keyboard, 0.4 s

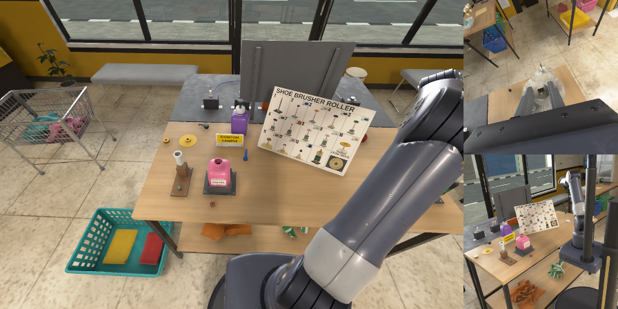R 701 415 431, 73 67 -11, -14 0 -99, 30. Base. Head 2 50. Camera 733, 0 76 65, 100 0 0

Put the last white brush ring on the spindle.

> d14 s7 e1 x10
